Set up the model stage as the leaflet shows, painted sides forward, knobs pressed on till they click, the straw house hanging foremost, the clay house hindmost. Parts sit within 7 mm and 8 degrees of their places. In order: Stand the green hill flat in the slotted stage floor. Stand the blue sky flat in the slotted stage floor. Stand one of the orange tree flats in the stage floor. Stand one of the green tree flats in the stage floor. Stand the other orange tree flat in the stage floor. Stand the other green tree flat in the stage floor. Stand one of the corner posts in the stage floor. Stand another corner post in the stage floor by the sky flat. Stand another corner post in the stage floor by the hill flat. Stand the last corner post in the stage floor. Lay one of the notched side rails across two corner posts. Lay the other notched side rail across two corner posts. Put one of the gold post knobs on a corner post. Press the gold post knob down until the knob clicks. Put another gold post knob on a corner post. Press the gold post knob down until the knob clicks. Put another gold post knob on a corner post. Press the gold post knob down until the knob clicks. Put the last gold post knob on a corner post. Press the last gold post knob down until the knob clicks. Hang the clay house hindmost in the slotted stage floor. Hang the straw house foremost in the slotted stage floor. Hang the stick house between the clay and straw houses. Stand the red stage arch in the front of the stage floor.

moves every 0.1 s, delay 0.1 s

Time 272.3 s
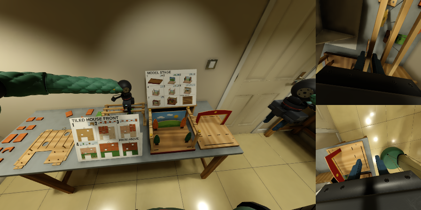C540 R646605339500600500511500401040e696547223 L448635393500600500489500599022e349539325

hold
hold
L499497499
L499486499e503493502
L499473499e502485500
L499458499
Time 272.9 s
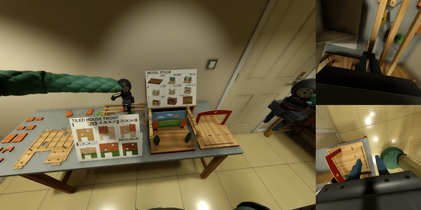C540 R646605339500600500511500401040e697547222 L448631393500600500489500599011e349537324

L499449498
L500442499
L499442499e501476496
L499441499e502474496
L500442499e503474496
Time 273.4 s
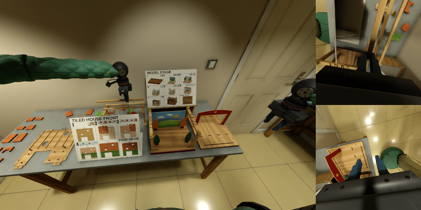C540 R646605339500600500511500401040e696547223 L448605393500600500489500599011e347526320

L502442499e506475498
L506444498
L518449495
L532458492
L544474491e532483522
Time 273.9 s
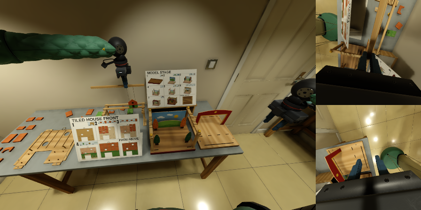C540 R646605340500600500511500401040e697547223 L453577392500600500489500599011e349513318

L551486490e536488526
L556495489e540491528
L556498488e542493528
L555499488e543494527
L555498488e545495527
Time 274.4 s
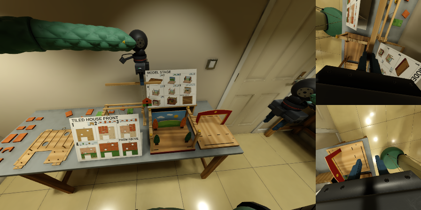C540 R646605339500600500511500401040e696547223 L480572388499600500489500599011e366505329

L555500488e547497526
L555503488e548499525
L552511489e547504524
L550520489e547509524
L541532491e541516522
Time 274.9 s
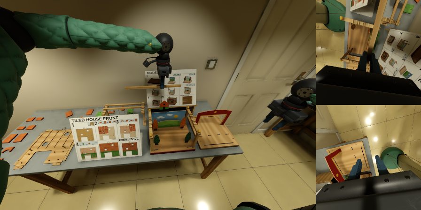C540 R646605339500600500511500401040e696547223 L508576383499600500489500599011e388503342

L534541493e537520520
L528547494
L524550494
L522550494
L521551494
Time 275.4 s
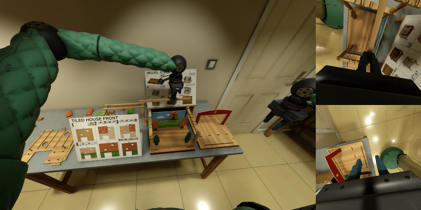C540 R645605339500600500511500401040e696547223 L525599380499600500489500599011e404512351

L522552494e530531514
L520549495e529529512
L515543496
L507533497
L502518498
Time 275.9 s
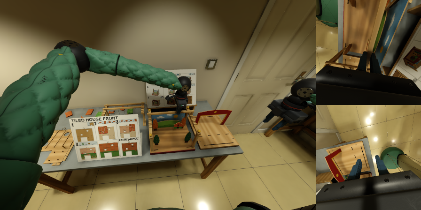C540 R645605339500600500511500401040e695547223 L534624379499600500489500599011e416526357

hold
hold
hold
L499501499
L499503500
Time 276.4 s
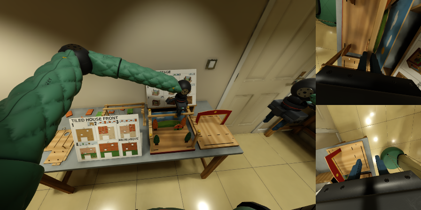C540 R645605339500600500511500401040e696547223 L535627379500600500489500599011e417529358

L499504499
L499502499
L499502498
L499502499
L499502498
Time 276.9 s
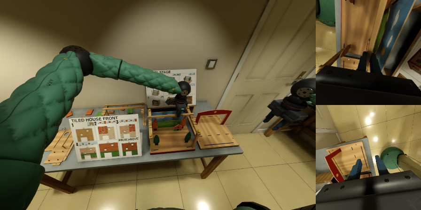C540 R645605339500600500511500401040e695547223 L535629379500600500489500599011e418530358

L499501499
hold
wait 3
L499499499
hold
L499500499500500499510
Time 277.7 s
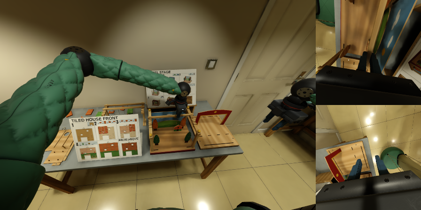C540 R645605339500600500511500401040e695547223 L535630379500600500489500599011e418531358

hold
hold
hold
L498496499
L494486500
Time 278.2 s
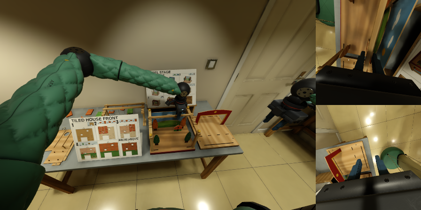C540 R645605339500600500511500401040e695547223 L535631379500600500489500599021e417531358

L486477502
L469477508
L453484512e465492491
L446488515
L444489515
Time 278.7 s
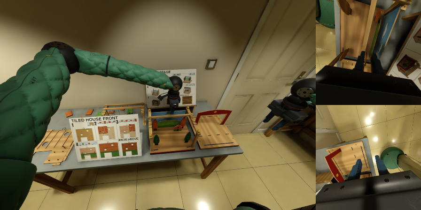C540 R645605339500600500511500401040e695547223 L521622382501600500489500599021e406526355

L445490515
L447490515
L447492515e465498485
L446494515e466499484
L445497515e468501484
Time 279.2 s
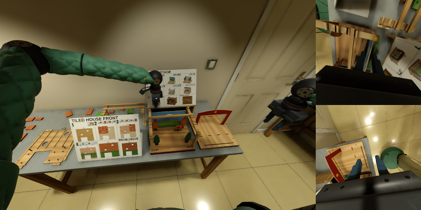C540 R646605339500600500511500401040e696547222 L493618391501600500489500599021e383524346

L445501514
L445502515
L444504515
L446505515
L446505515e476507484
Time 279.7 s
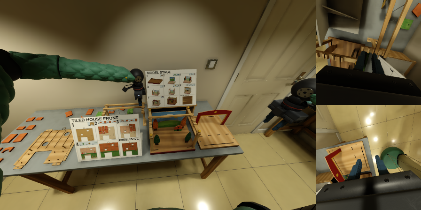C540 R646605339500600500511500401040e696547223 L465620398501600500489500599021e364526335

L452504513
L460502510
L477501505
L491500501
hold
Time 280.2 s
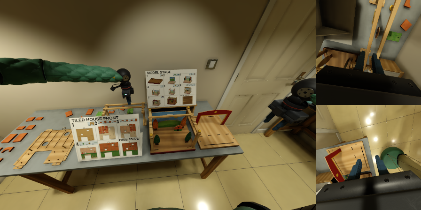C540 R646604339500600500511500401040e697547223 L447621404501600500489500599021e353528326

hold
L499507499
L499515499500501500500
L499521498
L499520499
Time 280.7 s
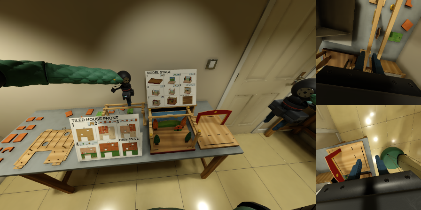C540 R646604339500600500511500401040e696547223 L447626404500600500490500600021e353530327

L499520499e508509508
L499517499e507507507
L499509499e506507506
L499503498
hold
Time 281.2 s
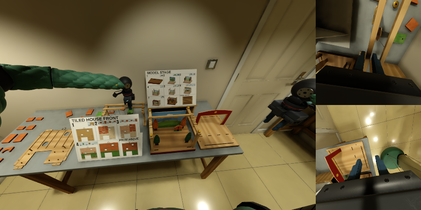C540 R646605339500600500511500401040e696547222 L447635404500600500490500600021e354534329

L499499498500500500479
hold
hold
hold
L499496499
